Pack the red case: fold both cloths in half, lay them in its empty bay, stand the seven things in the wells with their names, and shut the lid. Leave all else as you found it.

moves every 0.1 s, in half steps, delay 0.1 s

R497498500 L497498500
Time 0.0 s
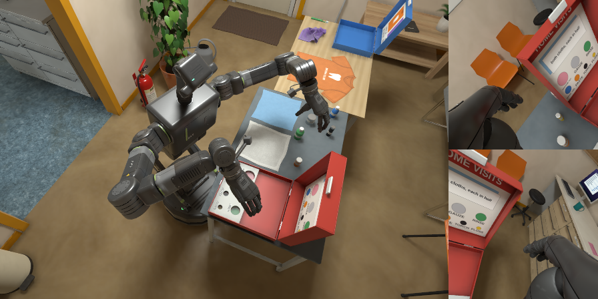C559 R526704326500600500573500432096t515488623i521606624m504606625r487607622l472604602e437678314 L598705410500600500427500568096t515512623i521394624m504394625r487393622l472396602e582699493

R496490501 L496490501
R494476502e509502495 L494474502e506502485
R495456504499500498500e513494494 L494454502499500498500e508496475
R495442504e514482499 L496442501e506486472
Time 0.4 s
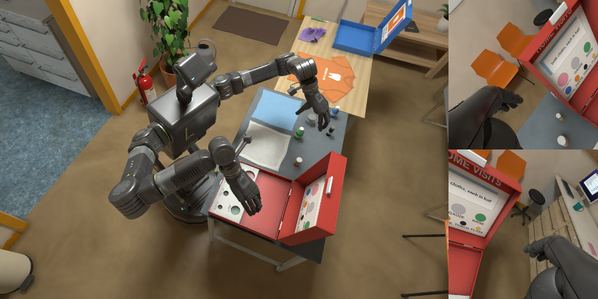C559 R525700326500600500573500432096t515488623i521606624m504606625r487607622l472604602e438677313 L598701410500600500427500568096t515512623i521394624m504394625r487393622l472396602e583699491

R496442501e513474503 L496444501e504480473
R497450500e510474502 L498450501e501478476
R499450498e508470504 L499450498e501474476
R500458497e507472502 L500456497e499476477
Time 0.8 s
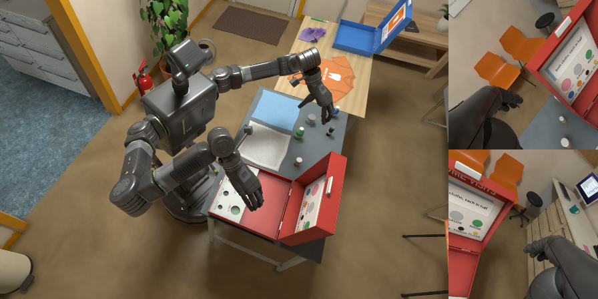C559 R525689326500600500573500432096t515488623i521606624m504606625r487607622l472604602e440672314 L598690411500600499427501568096t515512623i521394624m504394625r487393622l472396602e583694486

R500468497e506474501 L499468498e499482483
Re504488499 L499484498e499496486
Le501508489
R497502500
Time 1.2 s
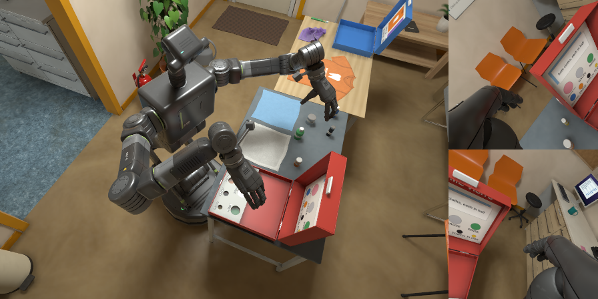C559 R526686326500600499573500432096t515488623i521606624m504606625r487607622l472604602e441669314 L598687410500600499427501568096t515512623i521394624m504394625r487393622l472396602e583693483

hold
R497494500500500500500 L496494501500500500500
hold
L497496503 B499502501
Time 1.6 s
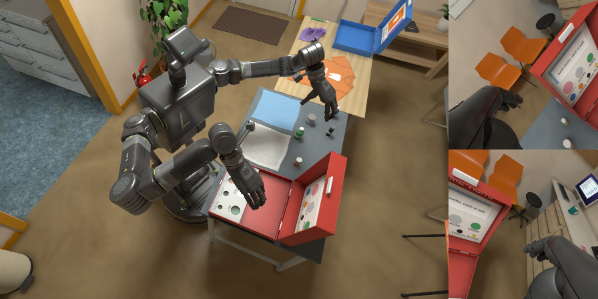C559 R526686326500600500573500431096t515488623i521606624m504606625r487607622l472604602e441669314 L598687410500600500427500568096t515512623i521394624m504394625r487393622l472396602e583693483

B496507505
B490516510
R499496508500500500500 L499498506500500500500 B484526517
L500498513 B479536522
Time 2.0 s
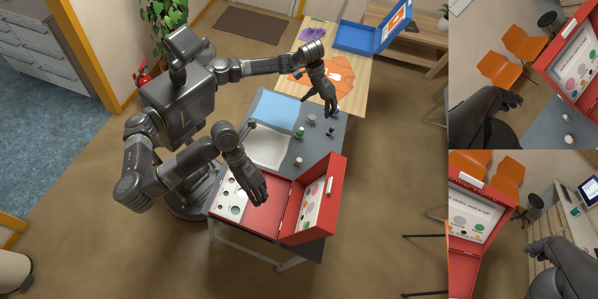C559 R529686332500600500575500433096t515488623i521606624m504606625r487607622l472604602e445669320 L599687419500600500425500566096t515512623i521394624m504394625r487393622l472396602e583693493

B474543527
B470549531
B467553534
B465557537
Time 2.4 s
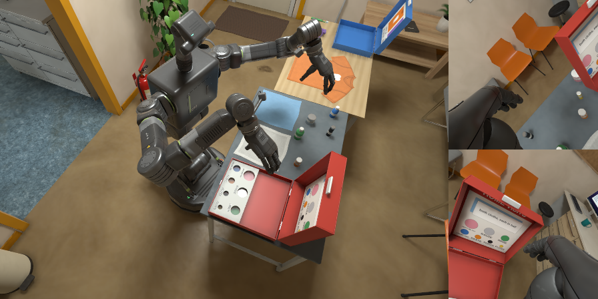C559 R543686363500600500580500440096t515488623i521606624m504606625r487607622l472604602e460669342 L605687456500600500420500560096t515512623i521394624m504394625r487393622l472396602e582693526

B463559538
B463560538
B463559538
B465556536
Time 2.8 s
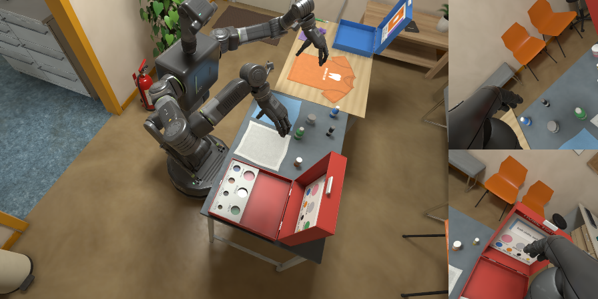C559 R555686402500600500586500449096t515488623i521606624m504606625r487607622l472604602e475669371 L607687500500600500414500550096t515512623i521394624m504394625r487393622l472396602e577693567

B468553534
B472547529
B476540526
B480532521
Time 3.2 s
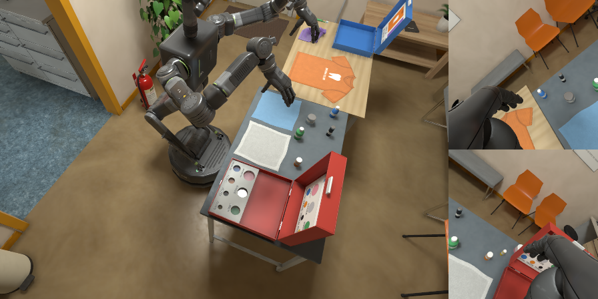C559 R562686434500600500590500457096t515488623i521606624m504606625r487607622l472604602e485669396 L605687536500600500409500543096t515512623i521394624m504394625r487393622l472396602e569693600

B486523515
L498496494 B492514509
hold
hold
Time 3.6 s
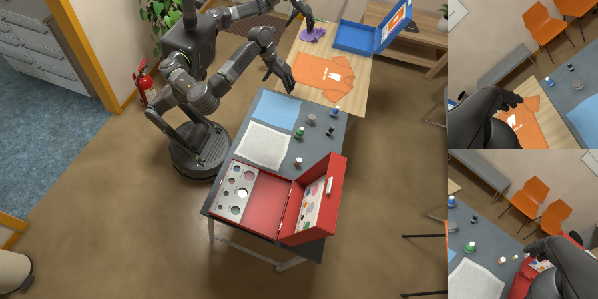C559 R564685445500600499592500460096t515488623i521606624m504606625r487607622l472604602e488669404 L603687549500600500408500540096t515512623i521394624m504394625r487393622l472396602e566693611

hold
hold
hold
hold
